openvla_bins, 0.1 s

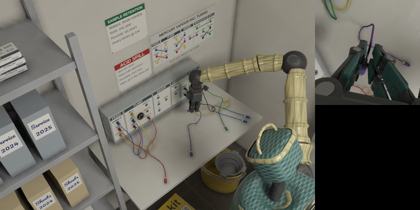R 213 19 1893, 1 72 70, 22 68 -70, 14. Base. Camera 1539, -7 -70 -71

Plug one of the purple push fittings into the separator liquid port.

126 124 132 128 139 139 1 128 128 128
